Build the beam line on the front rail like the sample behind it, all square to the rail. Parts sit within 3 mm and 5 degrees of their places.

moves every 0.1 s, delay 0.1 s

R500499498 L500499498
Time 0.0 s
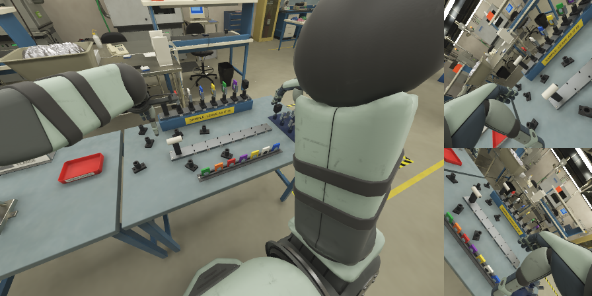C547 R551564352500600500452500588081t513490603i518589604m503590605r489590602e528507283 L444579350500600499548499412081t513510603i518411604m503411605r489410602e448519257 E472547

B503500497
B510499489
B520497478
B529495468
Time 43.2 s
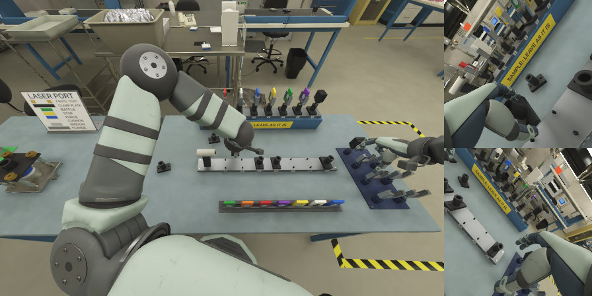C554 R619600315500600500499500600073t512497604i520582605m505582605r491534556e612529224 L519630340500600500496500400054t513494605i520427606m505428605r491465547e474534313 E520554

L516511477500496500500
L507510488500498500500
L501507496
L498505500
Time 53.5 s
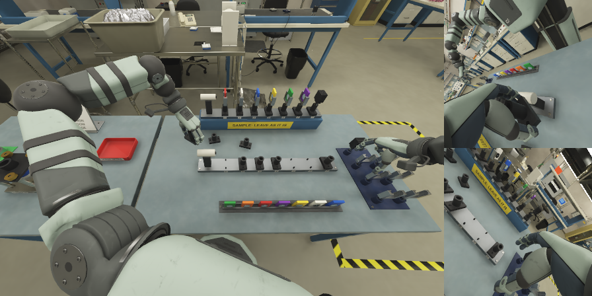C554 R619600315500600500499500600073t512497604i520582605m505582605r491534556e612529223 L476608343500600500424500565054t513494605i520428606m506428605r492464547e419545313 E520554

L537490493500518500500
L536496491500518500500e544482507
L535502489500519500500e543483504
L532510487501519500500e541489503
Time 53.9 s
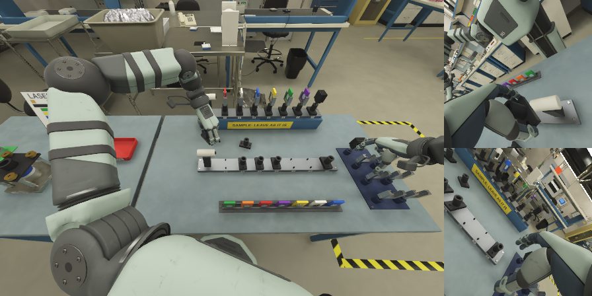C554 R619600315500600500499500600073t512497604i520582605m505582605r491534556e612529223 L492606340499600499445500584054t513494605i520428606m506428605r492464547e437537317 E520554

L530519486501519499500e539496504
L523526488500519499500e538501504
L517531490500519500500e538504504
L511534493500518500500e537507503
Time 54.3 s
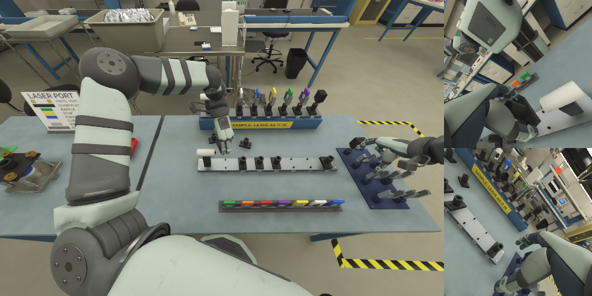C554 R619600315500600500499500600073t512497604i520582605m505582605r491534556e612529223 L503617335499600500472500596054t513494605i520428606m506428605r492464547e453536318 E520554

L508537495500519500500e537509502
L504534496500517499500e534510501
L501528497501514499500
L499520498501510500500
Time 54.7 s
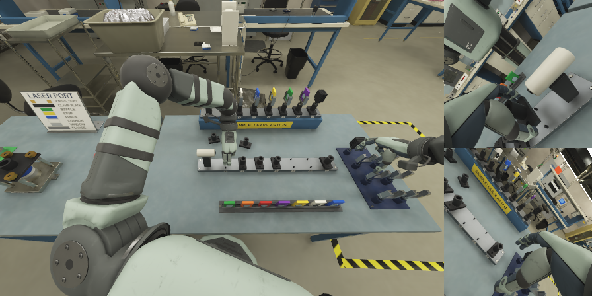C554 R619600315500600500499500600073t512497604i520582605m505582605r491534556e612529223 L505631333500600500496500600054t513494605i520428606m506428605r492464547e466540319 E520554

L499512500
L499507500
L498504499
L498502499
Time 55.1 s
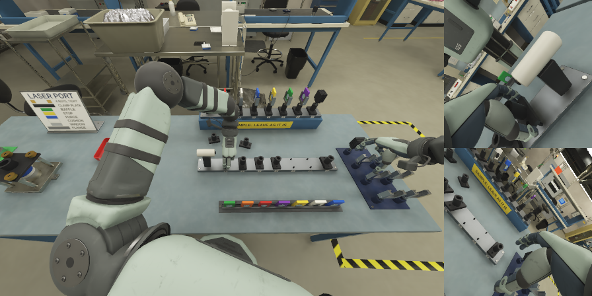C554 R619600315500600500499500600073t512497604i520582605m505582605r491534556e612529223 L506635333499600500500500600054t513494605i520428606m506428605r492464547e469542319 E520554

L499501499e504500499
Le504500499
L499500499
hold
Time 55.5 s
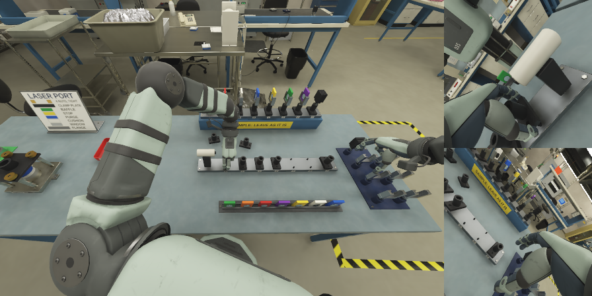C554 R619600315500600500499500600073t512497604i520582605m505582605r491534556e612529223 L506636333499600500500500600054t513494605i520428606m506428605r492464547e470542319 E520554

hold
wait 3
L498499499
L497499499
hold
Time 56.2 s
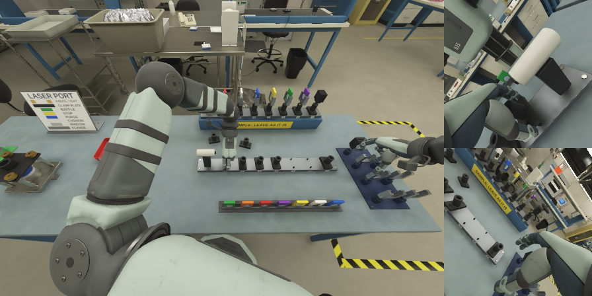C554 R619600315500600500499500600073t512497604i520582605m505582605r491534556e612529223 L505636333499600500500500600054t513494605i520428606m506428605r492464547e469542319 E520554

hold
L499500500t501489499i499504500r500499500
L498505500500500499500
L496509499499500498500
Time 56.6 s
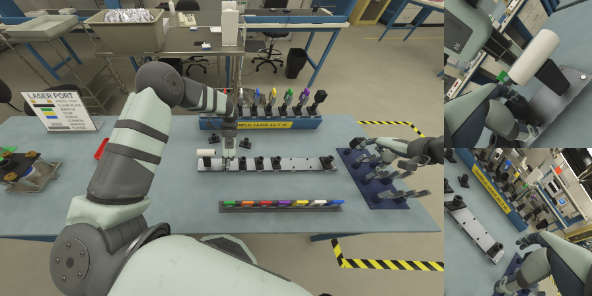C554 R619600315500600500499500600073t512497604i520582605m505582605r491534556e612529223 L505637334500600500500500600054t513494605i520428606m506428605r492464547e469542319 E520554

L496510499e504506502
L498509500
L499505499
L499503499
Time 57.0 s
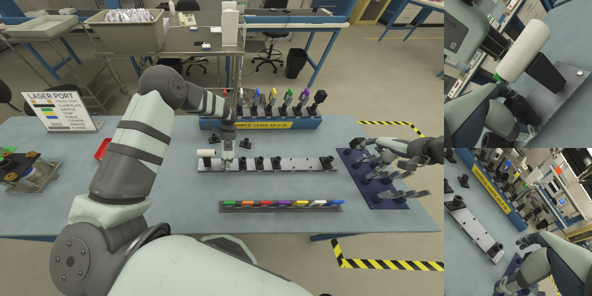C554 R619600315500600500499500600073t512497604i520582605m505582605r491534556e612529224 L505641334501600499500501600054t514494604i519427606m506428605r492463547e471544320 E520554

hold
hold
hold
hold
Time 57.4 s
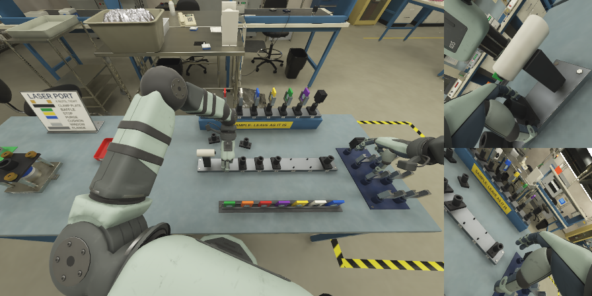C554 R619600315500600500499500600073t512497604i520582605m505582605r491534556e612529223 L505641333501600499500501600054t513494604i519427606m506428605r492463547e470544320 E520554

hold
hold
L499501500498500502500
L499503500496501503500t500492500i500503500m500506499
L499503500497501502500t500497500i500501500m500502500
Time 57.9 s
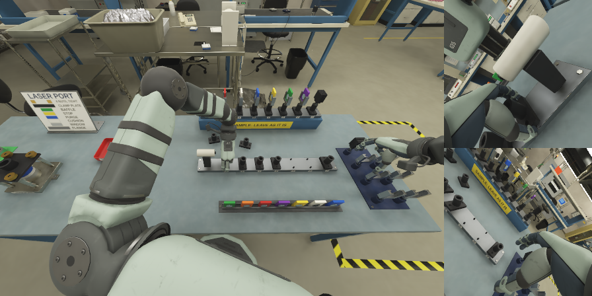C554 R619600315500600500499500600073t512497604i520582605m505582605r491534556e612529223 L505642334499600497500503600054t513494604i519428606m506428605r492463547e472546320 E520554

L499502500t500501500i500499500m500499500
hold
Lt500501500i500499500m500499500
Li500499500m500499500
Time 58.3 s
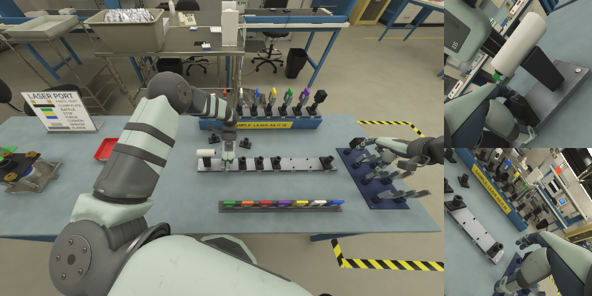C554 R619600315500600500499500600073t512497604i520582605m505582605r491534556e612529223 L505643334498600495501505600058t513496604i520426606m506426605r492463547e473547321 E520554

Lt500503500i500497500m500497500
Lt500507500i500493500m500493500r500501502
L498499499t500507500i500492500m500492500r500502505
L498492499i500495500r500502505
L499482499r500502505
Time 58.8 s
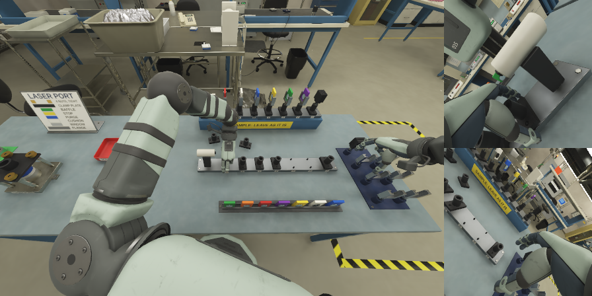C554 R619600315500600500499500600073t512497604i520582605m505582605r491534556e612529223 L504641334498600495501505600072t513503604i520418606m506419606r492465551e472546320 E520554

L499470499r500501504
L499461499
L499464499r500500502
L499475499
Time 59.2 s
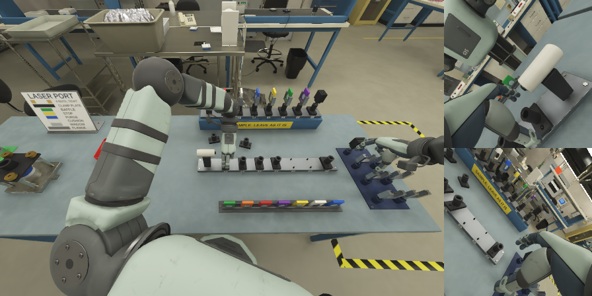C554 R619600315500600500499500600073t512497604i520582605m505582605r491534556e612529223 L505629334498600496501504600073t513504604i520418606m506418605r492466554e470539318 E520554

L498486500
L498495500499500500500
hold
hold
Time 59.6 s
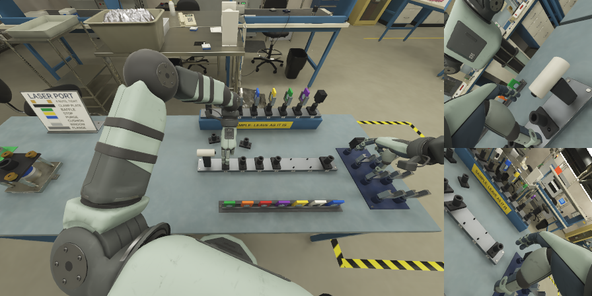C554 R619600315500600500499500600073t512497604i520582605m505582605r491534556e612529223 L504624334498600495501505600073t513504604i520418606m506418605r492466555e469536316 E520554

hold
B502496496
B507487489
B513475480
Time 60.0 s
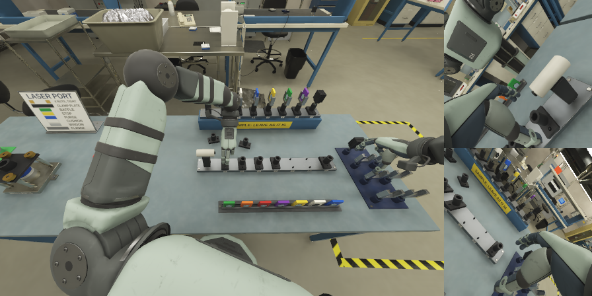C554 R620599315501600500499500600073t512497604i520582605m505582605r491534556e614529224 L505624334499600495501505600073t513504604i520418606m506418605r492466555e471536316 E520554

B519465471
B523456463
B526449458
B528444455
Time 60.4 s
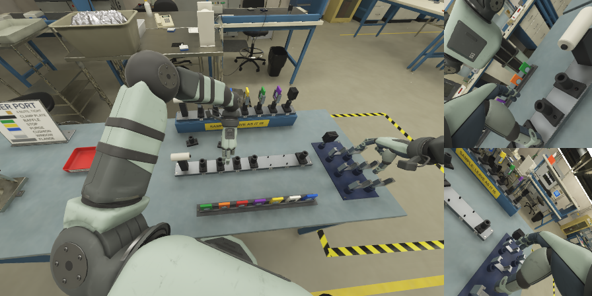C554 R619600315500600500499500600073t512497604i520582605m505582605r491534556e612529223 L505624334498600495501506600073t513504604i520418606m506418605r492466555e469536316 E520554

B529442452
B529442451
B528445454
B526449458
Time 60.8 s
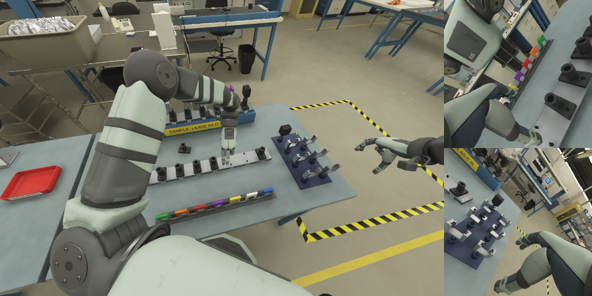C554 R619600314500600500499500600073t512497604i520582605m505582605r491534556e612529223 L504624334498600495501505600073t513504604i520418606m506418605r492466555e468536316 E520554

B522456464
B518465470
B513476479
B508487488
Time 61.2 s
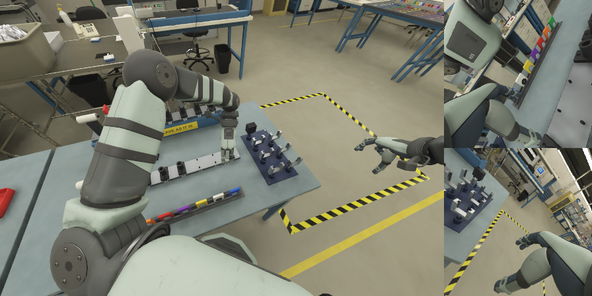C554 R618600314499600500499500600073t512497604i520582605m505582605r491534556e610529223 L503624334498600495501505600073t513504604i520418606m506418605r492466555e466535316 E520554

hold
hold
hold
hold
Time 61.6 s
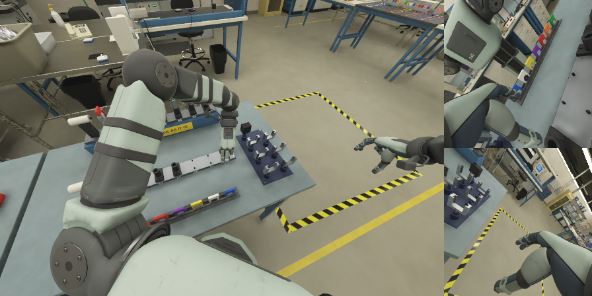C554 R619599315500600500499500600073t512497604i520582605m505582605r491534556e613529223 L504624334499600495501505600073t513504604i520418606m506418605r492466555e469536316 E520554

hold
hold
hold
hold
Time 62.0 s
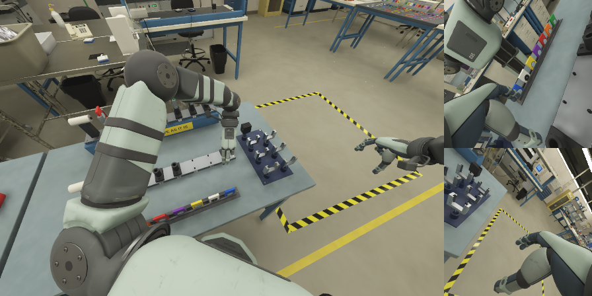C554 R619600315500600500499500600073t512497604i520582605m505582605r491534556e612529223 L504624334498600495501505600073t513504604i520418606m506418605r492466555e468536316 E520554

hold
hold
L489500499500495500500t500502501i500498500m500498500
L477500499500489500500
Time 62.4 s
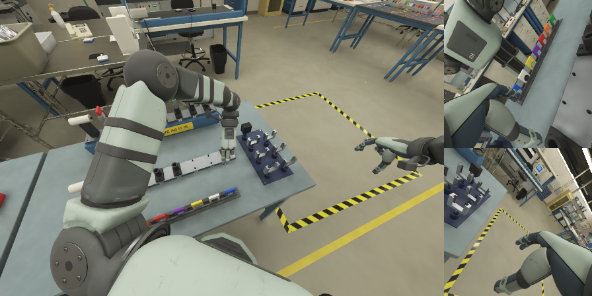C554 R619600315500600500499500600073t512497604i520582605m505582605r491534556e612529223 L503624334498600495498505600074t512505604i520418606m506418605r492466555e467535316 E520554

L465500500501485500500
L459501500501482500500
L457501500500481500500
L458501499500481500500
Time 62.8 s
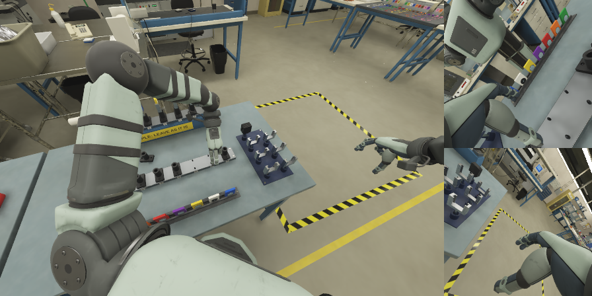C554 R619600315500600500499500600073t512497604i520582605m505582605r491534556e612529223 L487625334499600495473504596077t513505605i520416606m506416605r492466555e450532316 E520554

L459501499500482501500
L459501499500481501500
L458501499501481500500
L458501499501481500500e460502487
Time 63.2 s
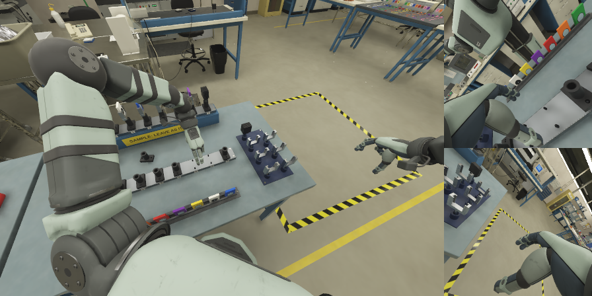C554 R619600315500600500499500600073t512497604i520582605m505582605r491534556e612529223 L470625334500600496448504585077t513506605i520416606m506416605r492466555e433530311 E520554

L459501499500482501500e462504486
L459501500500482501500e465504485
L459501499500481500500
L459501499501481500500
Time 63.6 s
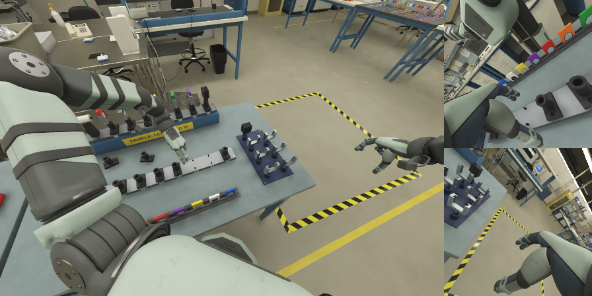C554 R619600315500600500499500600073t512497604i520582605m505582605r491534556e612529223 L453626334501600496426503567077t513506605i520416606m506416605r492466555e417532304 E520554

L459501499500481501500
L460500499500482501500
L460501500501482501500
L459501500501481501500
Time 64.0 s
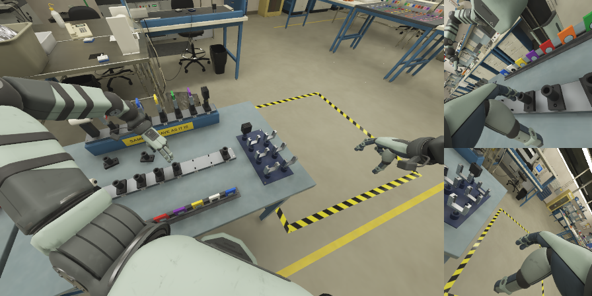C554 R619600315500600500499500600073t512497604i520582605m505582605r491534556e613529224 L435627334501600497410502544077t513506605i520416606m506416605r492466555e405534295 E520554

L460501499500481501500
L460501498500482500500e488501484
L460501499500482500500e496496489
L459501499501481501500e500495493
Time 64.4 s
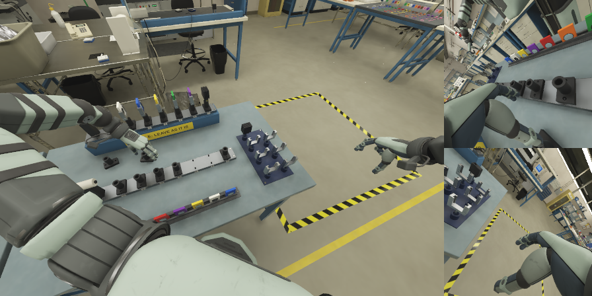C554 R619600315500600500499500600073t512497604i520582605m505582605r491534556e613529224 L418627335502600498402502517077t513506605i520416606m506416605r492466555e399534288 E520554

L460501499501481501500e499498496
L460501499500481501500e497502497
L460501499500482501500e494506498
L460502498501482500500e492510498
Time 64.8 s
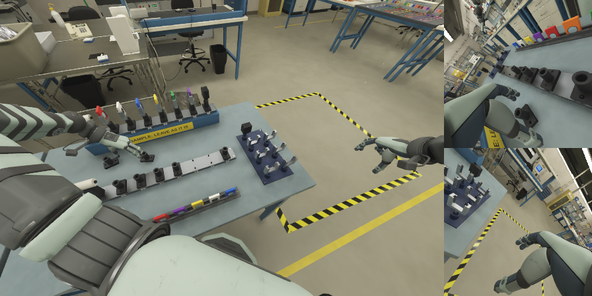C554 R619600315500600500499500600073t512497604i520582605m505582605r491534556e613529224 L401628335500600498401500489077t513506605i520416606m506416605r492466555e398535286 E520554

L460502499501481500500e491513498
L460502499501481500500e490516499
L460503499501481501500e489518499
L462504499500482501500e489520498
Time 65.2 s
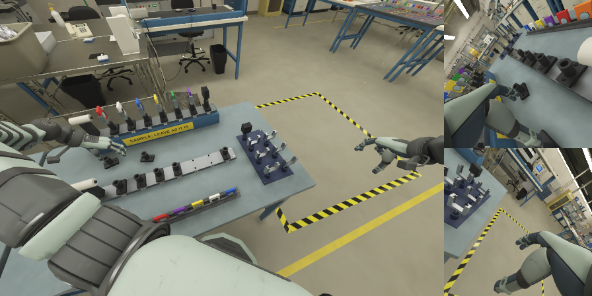C554 R619600315500600500499500600073t512497604i520582605m505582605r491534556e613529224 L383629335500600500408500462077t513506605i520416606m506416605r492466555e393541285 E520554

L467505499500484500500e489521497
L474505499501487500500e491519499
L485503499501492500500e496512501
L495501499
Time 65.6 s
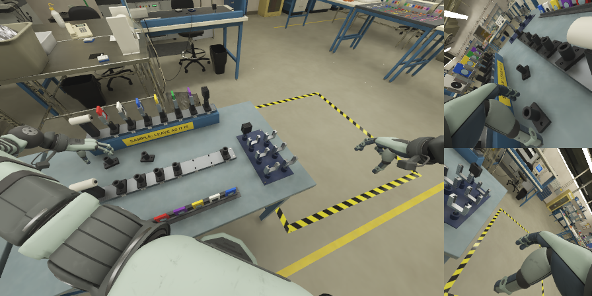C554 R619600315500600500499500600073t512497604i520582605m505582605r491534556e613529224 L372631335501600500416500445077t513506605i520416606m506416605r492466555e390549284 E520554

hold
hold
L501499499
hold
hold
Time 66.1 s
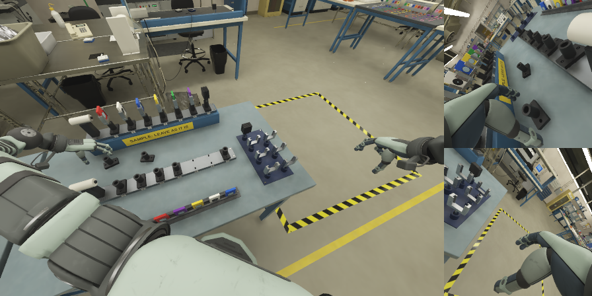C554 R619600315500600500499500600073t512497604i520582605m505582605r491534556e613529224 L372632335500600500417500445077t513506605i520416606m506416605r492466555e390549284 E520554

hold
hold
L502499499
hold
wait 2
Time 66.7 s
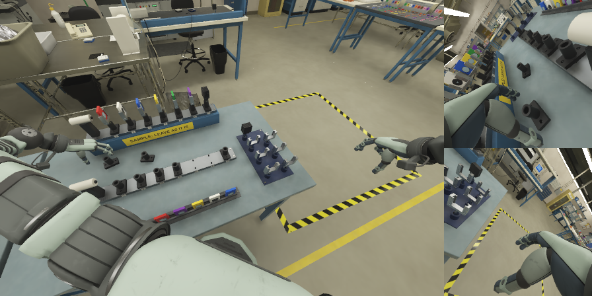C554 R619600315500600500499500600073t512497604i520582605m505582605r491534556e613529224 L372632335500600500417500445077t513506605i520416606m506416605r492466555e390549284 E520554

L505506502e504505510
L509515505500500501500t500498500m500501500e505509517
L508525505t500495500i500504500m500504500e503516516
L504530502500501500500
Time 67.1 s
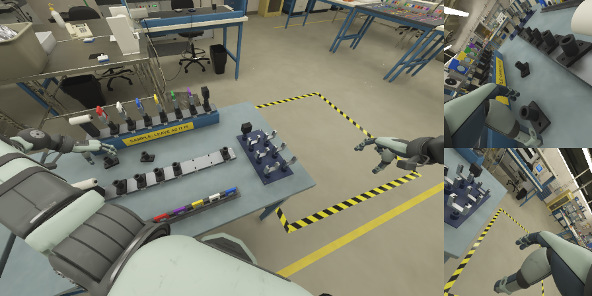C554 R619600315500600500499500600073t512497604i520582605m505582605r491534556e613529224 L374638337500600500417499445074t513503605i520417606m506417605r492466555e391553289 E520554

L500525499t500496500m500504500
L499514498t500496500i500503500m500504500
L501506498t500496500m500505500
L501502499t500496500i500503500m500505500
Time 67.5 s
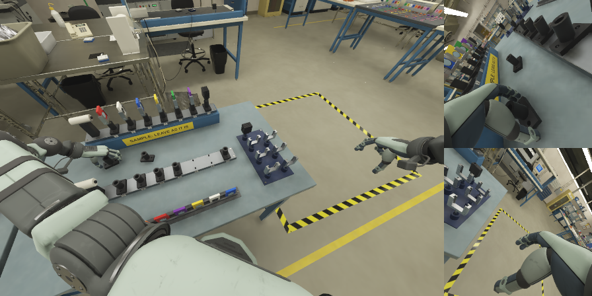C554 R619600315500600500499500600073t512497604i520582605m505582605r491534556e613529224 L375646337500600500416500446064t513498605i520422606m506423605r492466555e390558290 E520554

Lt500496500i500503500m500504500
hold
Li500503500
Lt500501500
Lt500496500i500499500m500502500
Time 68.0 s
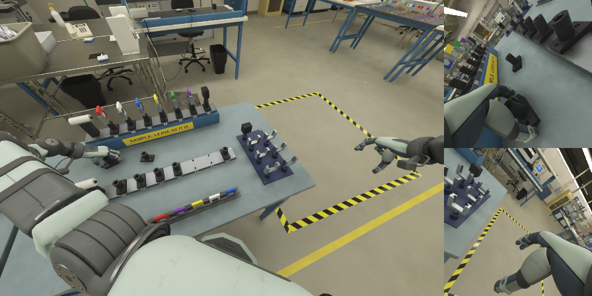C554 R619600315500600500499500600073t512497604i520582605m505582605r491534556e613529224 L374646337500600500416500445057t513496605i520426606m506426605r492466555e390559290 E520554

L501499499t500492500i500501500m500504499r500500498
L501498499t500488500i500503500m500506499
L502491499500502500500r500500497
L504482498500505500500t500489499i500504500m500508499
L512476498501510500500r500500498
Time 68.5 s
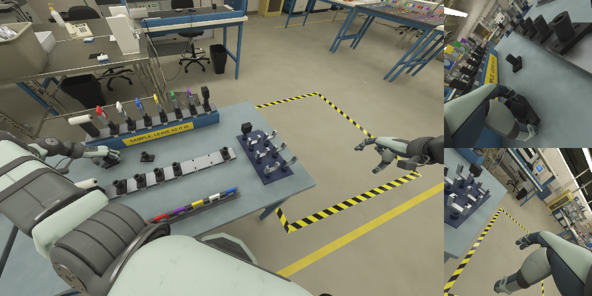C554 R619600315500600500499500600073t512497604i520582605m505582605r491534556e613529224 L375644337500600499415500447054t513493605i520426606m506427605r492466553e391556290 E520554

L522474497500515500500r500500498
L529477497500518500500r500500498
L533481498500519500500
L535485498500519500500r500500498
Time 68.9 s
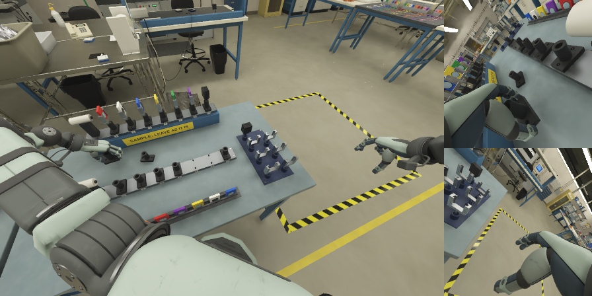C554 R619600315500600500499500600073t512497604i520582605m505582605r491534556e613529224 L384634336500600500405500468054t513493604i520426606m506427605r492466550e397547295 E520554

L536488497500518500500
L536490497500518500500
L537490497500518500500r500499499
L537491497500518500500
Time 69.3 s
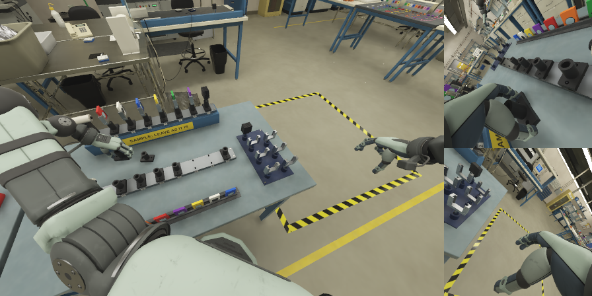C554 R619600315500600500499500600073t512497604i520582605m505582605r491534556e613529224 L400630336499600500400499495054t513493604i520426606m506427605r492466549e409539303 E520554

L537492497500518500500
L537494497500518500500e527487511
L537494497500518500500r500499499e527487509
L537494496500519500500e530490510
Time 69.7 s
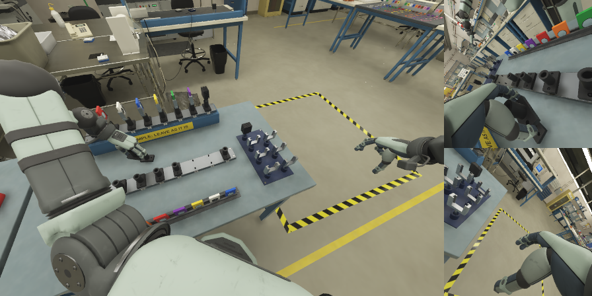C554 R619600315500600500499500600073t512497604i520582605m505582605r491534556e613529224 L415627335499600500402499521054t513493604i520426606m506427605r492465548e421534308 E520554

L537495496500519500500
L537495497500518500500
L537495498500518500500
L537497497500518500500
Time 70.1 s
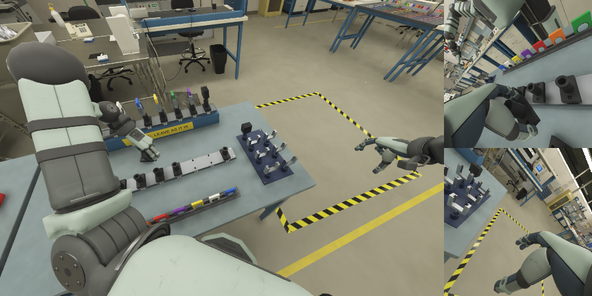C554 R619600315500600500499500600073t512497604i520582605m505582605r491534556e612529224 L431625334499600500412499547054t513493604i520426606m506427605r492464547e436530313 E520554

L537498497500518499500
L537498497500518499500
L537499497500518500500
L537501497500518500500
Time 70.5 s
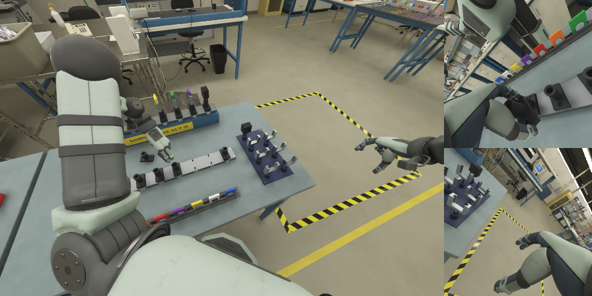C554 R619600315500600500499500600073t512497604i520582605m505582605r491534556e612529223 L447624333500600500428500569054t513493604i520426606m506427605r492464547e452530314 E520554

L536504497500518500500
L535507498500518500500
L532511498500518500500
L524516498500516500500
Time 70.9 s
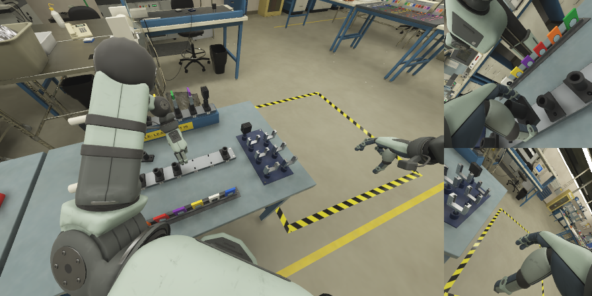C554 R619600315500600500499500600073t512497604i520582605m505582605r491534556e612529223 L463627332499600500449500586054t513493604i520426606m506427605r492464547e465533315 E520554

L515519498500513500500
L506516499500508499500
L500510499
L498505499
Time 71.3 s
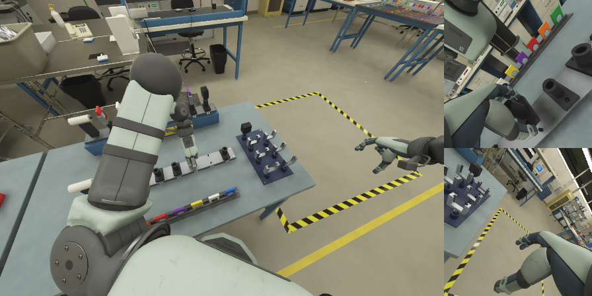C554 R619600315500600500499500600073t512497604i520582605m505582605r491534556e612529223 L468634332500600500464500593054t513493604i520426606m506427605r492464547e471538317 E520554

L499503499
L499502499
hold
hold
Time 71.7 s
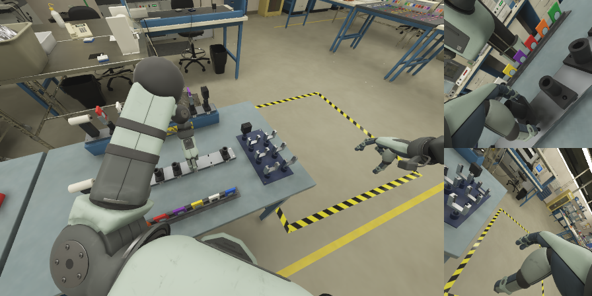C554 R619600315500600500499500600073t512497604i520582605m505582605r491534556e612529223 L468636332500600500464500593054t513493604i520426606m506427605r492464547e471539317 E520554

hold
L499500499
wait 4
L499499499
L498499499
hold
hold
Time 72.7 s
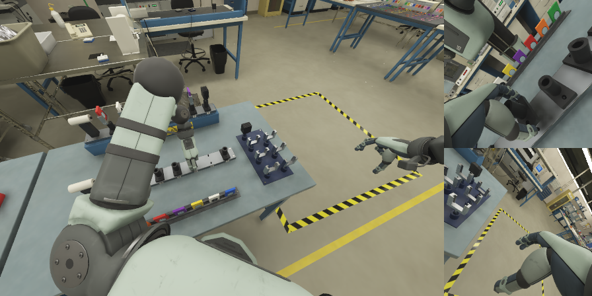C554 R619600315500600500499500600073t512497604i520582605m505582605r491534556e612529223 L468636332500600500464500593054t513493604i520426606m506427605r492464547e471539317 E520554

hold
L501505502
L502510505500501500500
L501511503
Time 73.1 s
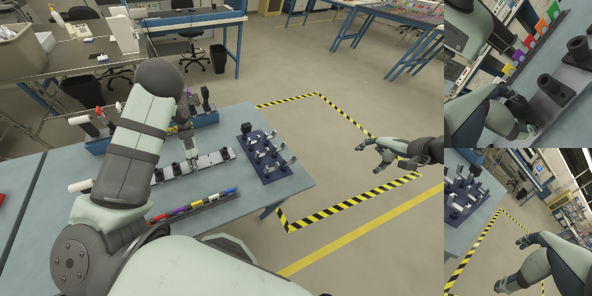C554 R619600315500600500499500600073t512497604i520582605m505582605r491534556e612529223 L469638333500600500464500593054t513493604i520426606m506427605r492464547e470541319 E520554

L500509501
L499505499
hold
L499500499
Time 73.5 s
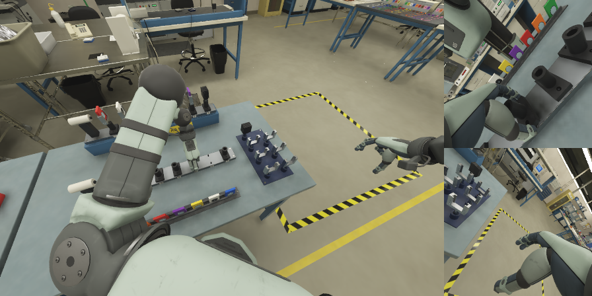C554 R619600315500600500499500600073t512497604i520582605m505582605r491534556e612529223 L469641333500600500465500594054t512493604i520426606m506427605r492464547e470543319 E520554

hold
Lt502489500r500499499
hold
hold
